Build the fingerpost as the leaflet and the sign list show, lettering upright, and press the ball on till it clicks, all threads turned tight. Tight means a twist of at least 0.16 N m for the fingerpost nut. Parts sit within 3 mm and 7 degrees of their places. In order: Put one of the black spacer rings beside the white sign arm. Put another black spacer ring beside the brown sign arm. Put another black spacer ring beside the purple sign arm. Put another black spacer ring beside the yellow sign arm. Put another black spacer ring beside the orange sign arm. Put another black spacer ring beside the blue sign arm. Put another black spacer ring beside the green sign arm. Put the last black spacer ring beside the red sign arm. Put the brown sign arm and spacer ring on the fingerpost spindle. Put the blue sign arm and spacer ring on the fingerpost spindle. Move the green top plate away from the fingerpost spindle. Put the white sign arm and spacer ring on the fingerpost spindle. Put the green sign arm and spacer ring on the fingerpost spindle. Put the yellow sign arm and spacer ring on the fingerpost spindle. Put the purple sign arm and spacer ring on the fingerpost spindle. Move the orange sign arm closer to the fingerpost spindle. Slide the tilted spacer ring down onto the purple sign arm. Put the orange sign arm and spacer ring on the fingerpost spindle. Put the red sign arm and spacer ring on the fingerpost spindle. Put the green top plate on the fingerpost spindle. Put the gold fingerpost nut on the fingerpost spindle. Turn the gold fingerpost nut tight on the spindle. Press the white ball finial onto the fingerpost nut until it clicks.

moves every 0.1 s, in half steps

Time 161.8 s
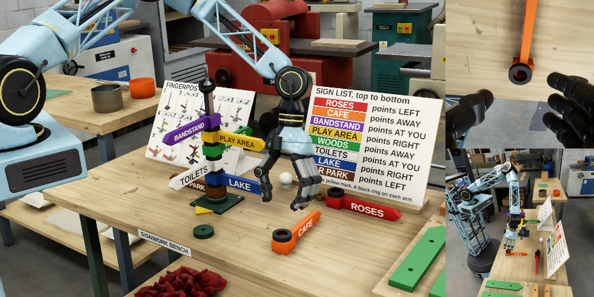C522 R527648532486596477582499443074t500452676i530545678m500549678r470546678e454514588

R499458503m500501500r500503500
R501486502m500499500
hold
hold
R499500498m500499500
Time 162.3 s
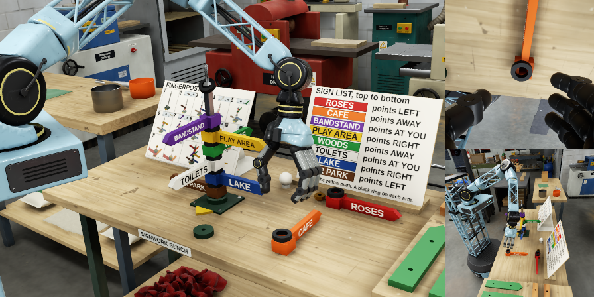C522 R527644533486597478582500443076t500450676i530548678m500549678r470548678e452509587

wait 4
Rt500497501i500504501m500502501r500504501
Rt500487504i500518501m500512503r500518501
Rt500476504i500549496m500527503r500550495
Rt500467501i500563485m500534500r500563485
Rt500470498i500552483m500530497r500552483
